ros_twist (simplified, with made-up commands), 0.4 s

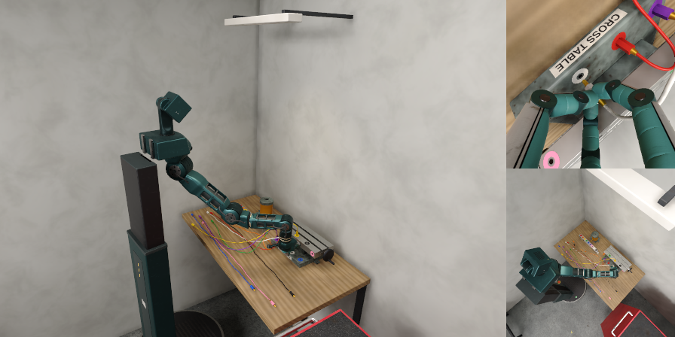R 511 -369 918, 64 27 -72, 67 27 70, 0, tips 0 1 144, 9 5 150, -10 6 150. Base. Camera -559 -1319 1940, 59 71 -37, 77 -64 2

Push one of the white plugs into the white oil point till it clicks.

twist: {linear: {x: 0.005, y: 0.003, z: -0.009}, angular: {x: 0.00, y: 0.02, z: 0.00}}
gripper: {position: 0.042}
thumb: {thumb_x: 0.000, thumb_y: 0.000, thumb_z: 0.000}
index: {index_x: 0.000, index_y: 0.000, index_z: 0.000}
middle: {middle_x: 0.000, middle_y: 0.000, middle_z: 0.000}
cmd_vel: {linear: {x: 0.000, y: 0.000}, angular: {z: 0.000}}
